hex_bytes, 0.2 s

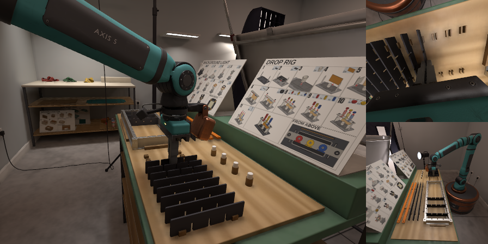R -18 254 501, 0 100 0, -37 0 93, 2. Camera 299, 1 27 96, 100 -5 0

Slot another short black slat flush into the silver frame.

802862687800800800FFF
